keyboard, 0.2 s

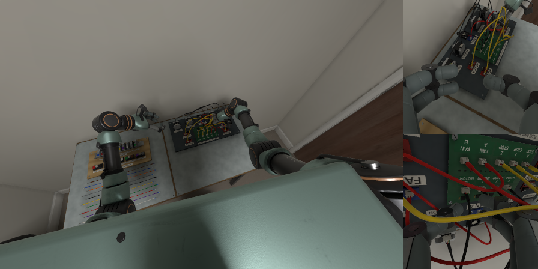R 81 737 526, -48 86 14, -78 -36 -51, 20, tips 0 -19 145, 12 18 146, -12 18 146. L -206 544 395, 55 67 51, 68 0 -73, 29, tips 0 24 129, 12 -23 130, -12 -23 130. Base. Camera 812, 0 86 51, 100 0 0

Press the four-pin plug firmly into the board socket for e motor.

R> a4 f5 w3 L> x1
